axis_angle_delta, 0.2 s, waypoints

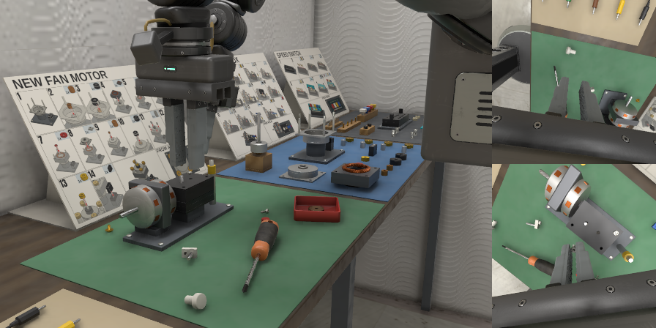R 517 27 147, 7 28 -96, 74 -66 -14, 8. L 390 256 195, 0 0 -100, 100 -7 0, 18. Base. Camera 57 739 345, 45 -86 -26, -89 -46 -1

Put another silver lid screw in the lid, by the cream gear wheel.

right position: 0.5 0.9 -1.1; rotation: -0.21 -0.19 0.96 29.5; gripper: 0.0
left position: 0.0 0.0 0.0; rotation: 0.72 0.68 -0.12 0.2
base: 0.0 0.0 0.0
